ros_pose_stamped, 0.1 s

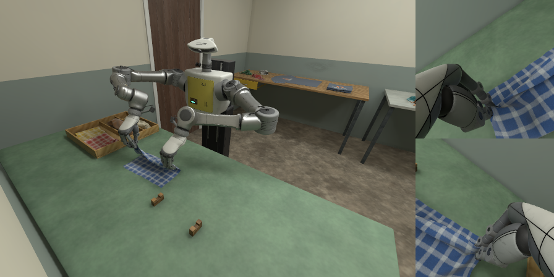R 674 14 912, -7 7 -100, 100 7 -6, 0, tips 18 46 135, 27 54 136, 8 54 137, -11 52 132. L 654 241 888, -6 -7 -100, -100 -3 6, 0, tips 19 -52 131, 27 -61 136, 6 -51 132, -11 -53 131. Base. Camera 1113 754 1410, -72 -49 -50, -58 81 3
right_pose: {position: {x: 0.6740, y: 0.0141, z: 0.9116}, orientation: {x: -0.682, y: -0.730, z: -0.003, w: 0.049}}
right_gripper: {position: 0.0000}
right_thumb: {thumb_x: 0.0178, thumb_y: 0.0463, thumb_z: 0.1348}
right_index: {index_x: 0.0265, index_y: 0.0539, index_z: 0.1357}
right_middle: {middle_x: 0.0075, middle_y: 0.0537, middle_z: 0.1366}
right_ring: {ring_x: -0.0110, ring_y: 0.0518, ring_z: 0.1316}
left_pose: {position: {x: 0.6544, y: 0.2411, z: 0.8878}, orientation: {x: 0.716, y: -0.696, z: 0.002, w: 0.046}}
left_gripper: {position: 0.0000}
left_thumb: {thumb_x: 0.0190, thumb_y: -0.0520, thumb_z: 0.1311}
left_index: {index_x: 0.0267, index_y: -0.0612, index_z: 0.1363}
left_middle: {middle_x: 0.0055, middle_y: -0.0514, middle_z: 0.1316}
left_ring: {ring_x: -0.0114, ring_y: -0.0530, ring_z: 0.1312}
base: {forward: 0.0000, left: 0.0000, turn_left: 0.000}

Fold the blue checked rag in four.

right_pose: {position: {x: 0.6898, y: 0.0142, z: 0.9013}, orientation: {x: -0.679, y: -0.731, z: 0.013, w: 0.060}}
right_thumb: {thumb_x: 0.0215, thumb_y: 0.0792, thumb_z: 0.1182}
right_index: {index_x: 0.0202, index_y: 0.0352, index_z: 0.1271}
right_middle: {middle_x: 0.0055, middle_y: 0.0413, middle_z: 0.1297}
left_pose: {position: {x: 0.6660, y: 0.2419, z: 0.8803}, orientation: {x: 0.718, y: -0.693, z: -0.015, w: 0.060}}
left_thumb: {thumb_x: 0.0210, thumb_y: -0.0727, thumb_z: 0.1202}
left_index: {index_x: 0.0215, index_y: -0.0414, index_z: 0.1280}
left_middle: {middle_x: 0.0055, middle_y: -0.0500, middle_z: 0.1308}
base: {forward: 0.0001, left: -0.0002, turn_left: 0.000}
